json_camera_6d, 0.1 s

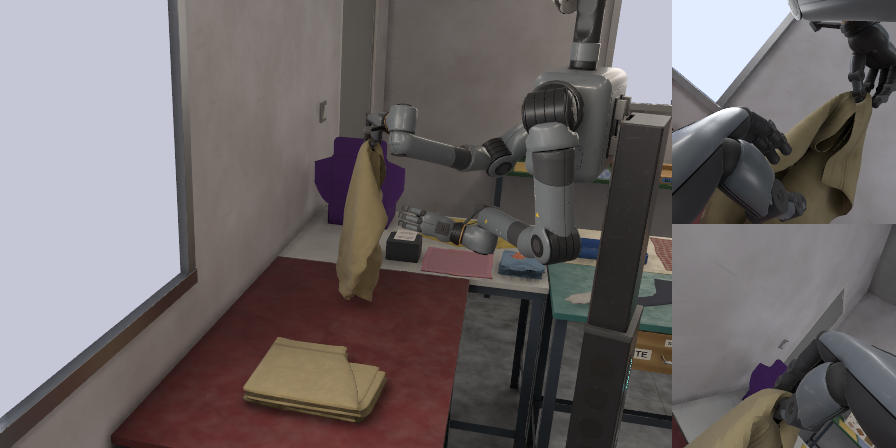R 99 -240 1982, -20 61 77, -22 -79 57, 1, tips 13 35 124, 24 50 125, 6 55 126, -13 48 121. L 222 -30 1960, -55 -22 80, 79 15 59, 46, tips 17 -16 124, 26 -78 125, 6 -78 125, -15 -79 121. Base. Camera 911, 3 -95 -32
{"right": {"position": [0.099, -0.240, 1.982], "rotation": [-0.955, 0.058, -0.292, -0.222, -0.792, 0.569], "gripper": 0.001, "thumb": [0.013, 0.035, 0.124], "index": [0.024, 0.050, 0.125], "middle": [0.006, 0.055, 0.126], "ring": [-0.013, 0.048, 0.121]}, "left": {"position": [0.222, -0.030, 1.960], "rotation": [0.256, -0.962, -0.093, 0.793, 0.154, 0.589], "gripper": 0.046, "thumb": [0.017, -0.016, 0.124], "index": [0.026, -0.078, 0.125], "middle": [0.006, -0.078, 0.125], "ring": [-0.015, -0.079, 0.121]}, "base": [0.000, 0.000, 0.000]}

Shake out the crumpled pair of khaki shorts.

{"right": {"position": [0.099, -0.241, 1.982], "rotation": [-0.955, 0.057, -0.292, -0.221, -0.792, 0.569], "gripper": 0.000, "thumb": [0.021, 0.069, 0.109], "index": [0.022, 0.030, 0.115], "middle": [0.006, 0.041, 0.119], "ring": [-0.013, 0.047, 0.121]}, "left": {"position": [0.219, -0.043, 1.973], "rotation": [0.178, -0.964, -0.198, 0.802, 0.025, 0.596], "gripper": 0.046, "thumb": [0.016, -0.016, 0.124], "index": [0.026, -0.079, 0.125], "middle": [0.006, -0.077, 0.125], "ring": [-0.016, -0.079, 0.121]}, "base": [0.000, 0.000, 0.000]}
